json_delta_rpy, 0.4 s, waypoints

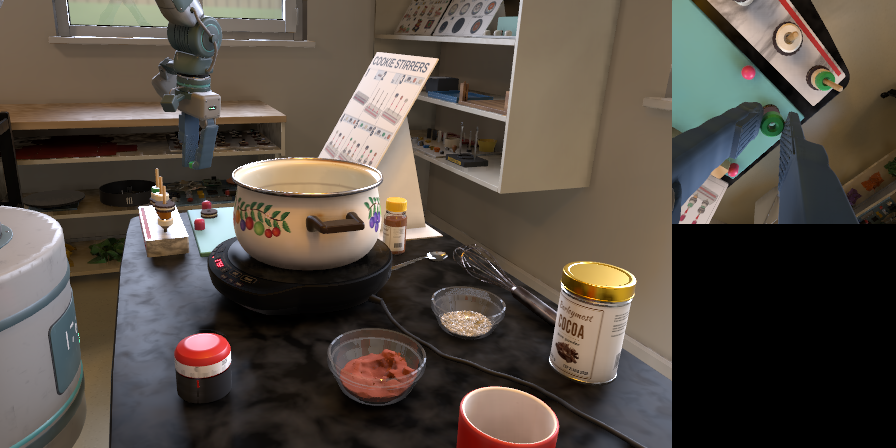R 357 471 138, -7 14 -99, -52 84 15, 23. Base. Camera 284 -710 397, 29 90 -32, 95 -30 2

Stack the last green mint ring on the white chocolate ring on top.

{"arm": {"position": {"x": -70.7, "y": -34.5, "z": 24.8}, "rotation": {"roll": -0.3, "pitch": 0.4, "yaw": 22.0}, "grip": 0.21}}
